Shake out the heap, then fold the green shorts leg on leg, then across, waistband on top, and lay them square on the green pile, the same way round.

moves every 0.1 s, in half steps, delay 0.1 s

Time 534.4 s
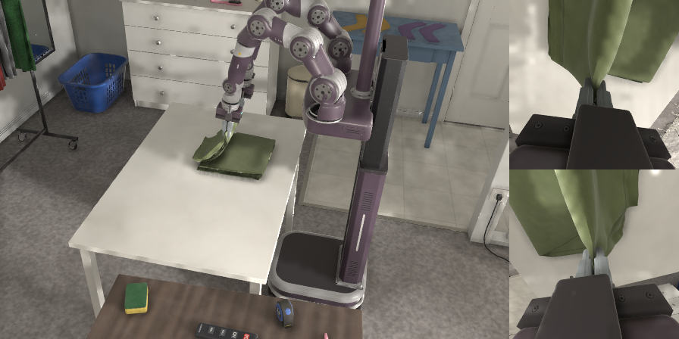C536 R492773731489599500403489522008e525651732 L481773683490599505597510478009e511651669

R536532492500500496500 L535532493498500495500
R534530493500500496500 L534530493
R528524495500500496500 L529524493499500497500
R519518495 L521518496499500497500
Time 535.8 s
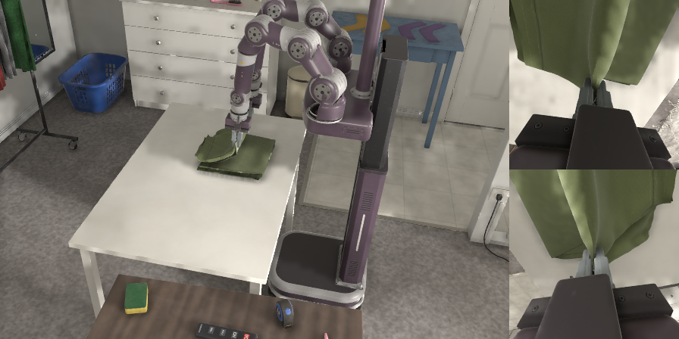C536 R501782729494600500402494521008e522657730 L491782681495600503597506478009e510657671

hold
R508504497499502497500 L507504499
R513510495 L515512496499500497500
R521520492500500496500 L522520494
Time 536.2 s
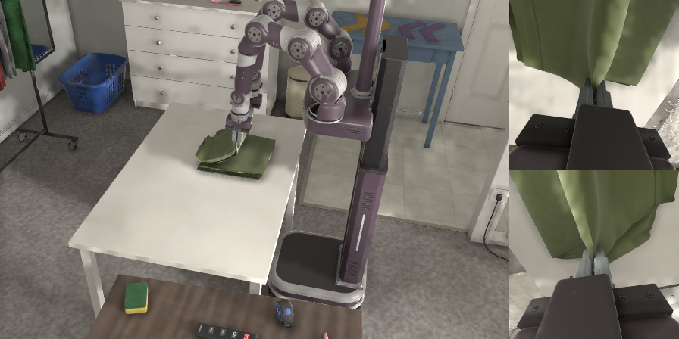C536 R502783729495600500403495522008e522657730 L492783681495600503597505478009e510658671

R528526490 L527524494499500497500
R530528491e498514495 L529528493499500497500e488522512
R530526491500500496500 L532528492499500497500e487524514
R530528491 L532528492499500497500
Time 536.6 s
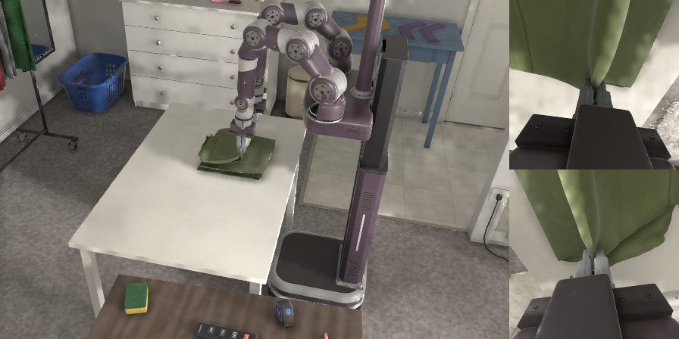C536 R507789727496600500402497522008e521662729 L497789679497600502598503478009e508662673

R530528491 L530528491499500497500
R530526491499500497500 L529528493
R530526491 L532528492499500497500
R529528493 L532526492
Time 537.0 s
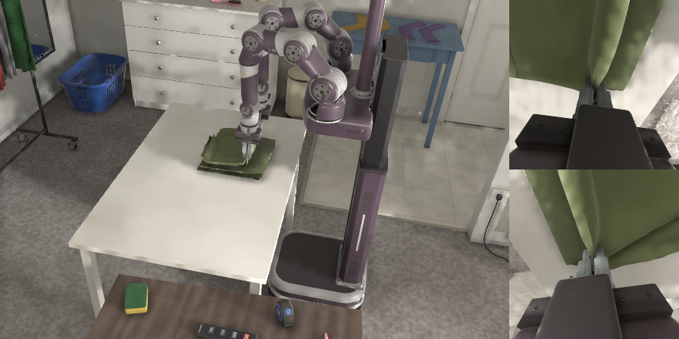C536 R513795726499600500402499521008e520667727 L503795678498600501598502478009e507667675

R531528494501500498500 L532526492
R534528493 L529528493
R532526492 L529528493499500497500
R527520494499500497500 L524522495
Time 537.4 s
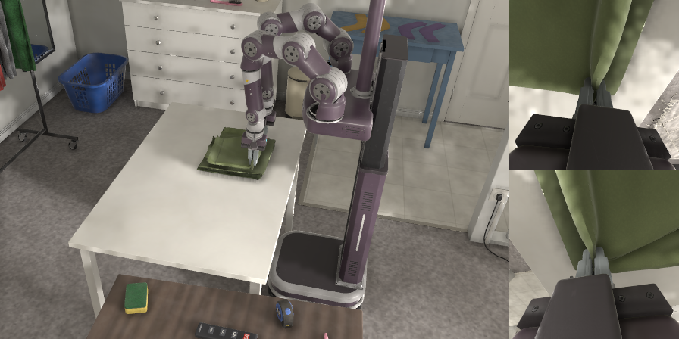C536 R519801724500600500402499521008e520673724 L509801676499600500598501478009e507673677

R520514498 L521516496
R513508499
Re470510494
Re470506494 L511506496
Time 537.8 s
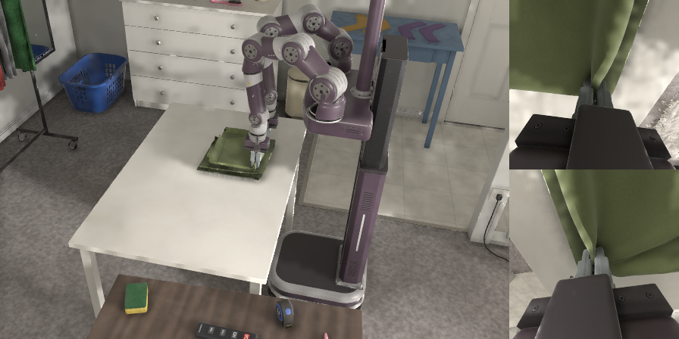C536 R522804724499600500402500521008e519676723 L511803676498600500598502478010e508676679

Re472506494
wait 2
R512502498501500498510 L515506496499500497510
R516500498501500498522 L518504494499500497520
R516498498 L514500497
R512494498501500498512 L512496498499500497512
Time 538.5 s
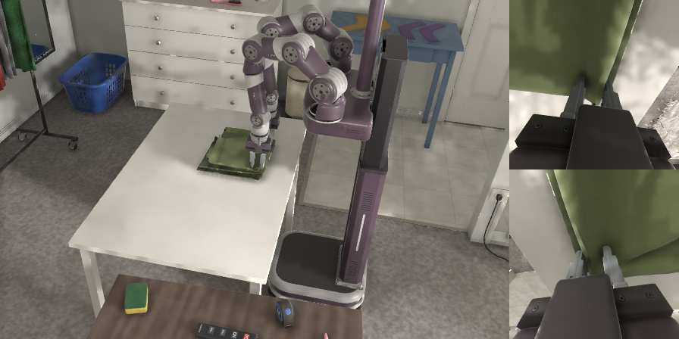C536 R523804724500600500402500522030e520677723 L513804676499600500598501479030e508677679

R512494497 L512496497
R511494496500500500508 L512494497501500498508
R512494497 L514494497
R512494498 L512494498
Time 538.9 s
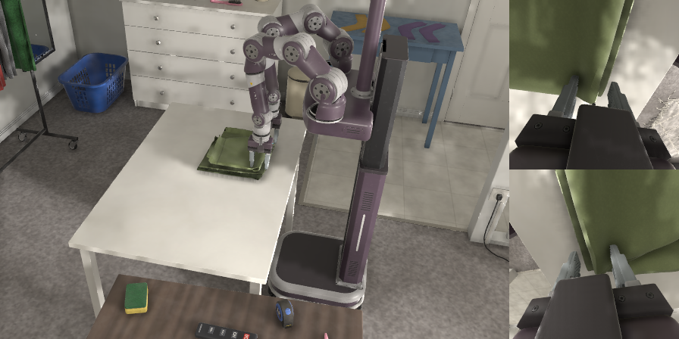C536 R526803723501600501402500521050e520676722 L515803675500600500598500479050e509676679

hold
L505498498
hold
hold
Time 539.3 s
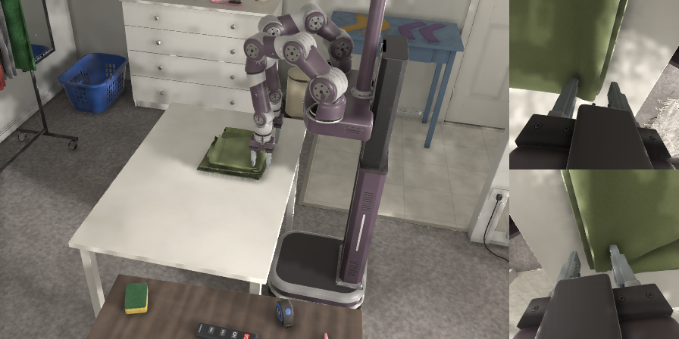C536 R527802723500600500402500522050e521675721 L516802675500600500598500479050e509676680

hold
R503484499 L502484501
R503468499 L502468501
R503448499 L502448501
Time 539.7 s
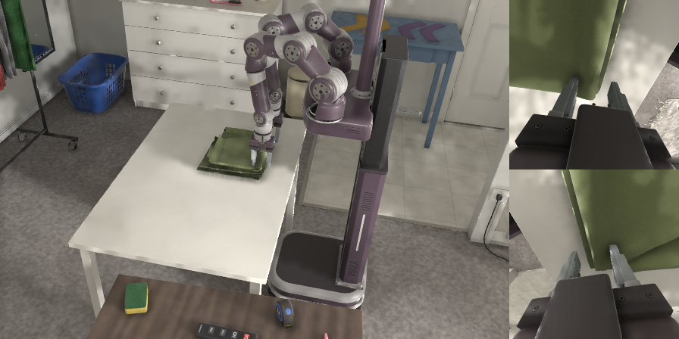C536 R527800723500600500402500522050e521674721 L516800675500600500598500479050e509675679

R504436500498500499504 L501436498499500502505
R501430503 L499430497
R499430506500500500504 L497430497500500500505
R498430510 L492430492
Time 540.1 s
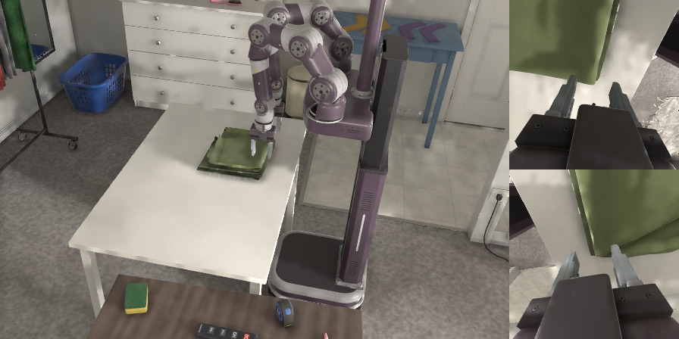C536 R527787723500600500402500521059e525662723 L516787675499600500598501479059e513662677

R496432514500500500505 L489432489500500500505
R494432519 L485432485
R492432523500500500504 L483432484500500500504
R492442523 L483442484
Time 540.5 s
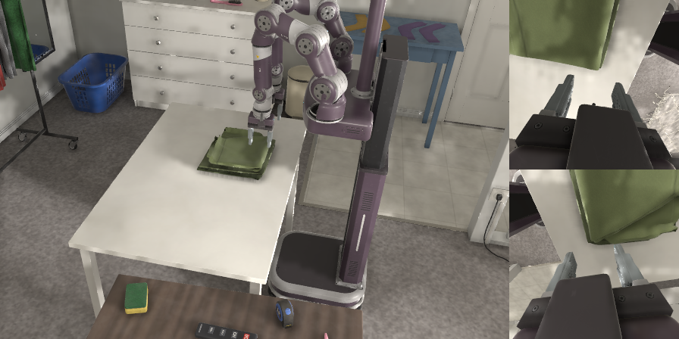C536 R526773726500600500402500521068e532647727 L513773672499600500598501479068e518648671

R493454521 L485454485e528462466
R491460520 L485460485e527470468
R492464518 L487462486
R496468515 L488468488
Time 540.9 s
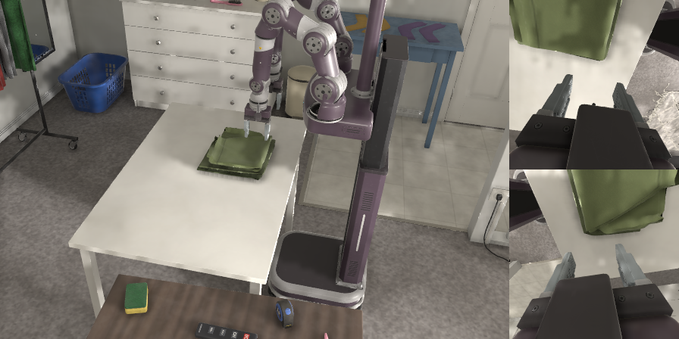C536 R524763731500600500402500521068e536638731 L510763669499600500598501479068e523638663

R498476514500500500503 L491474490498500499503
R499486508 L496484494
R501494503 L499494497
hold
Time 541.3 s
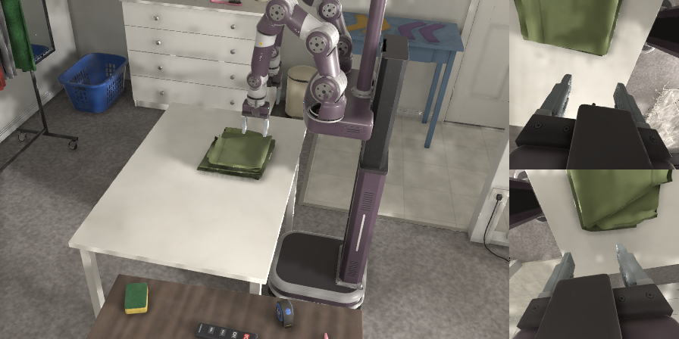C536 R523759733500600500402500521071e539634733 L508759667500600500598500479071e526634660

hold
hold
hold
hold
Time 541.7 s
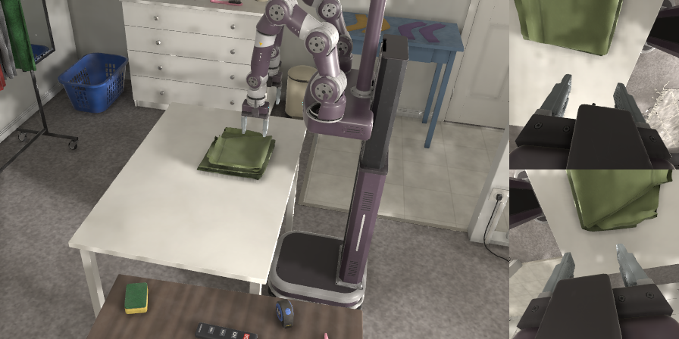C536 R523759733500600500402500521071e539634733 L508759667500600500598500479071e526634660

hold
hold
hold
hold
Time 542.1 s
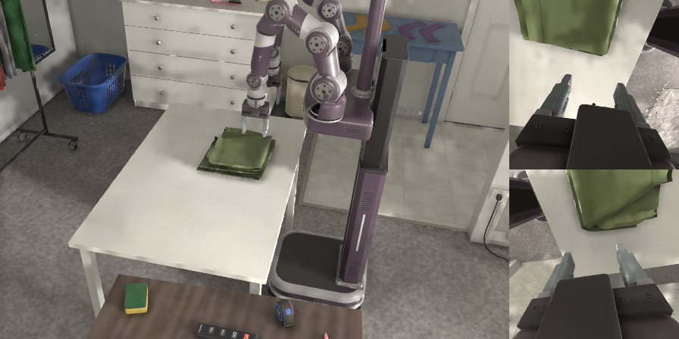C536 R523759733500600500402500521071e539634733 L508759667500600500598500479071e526634660

done
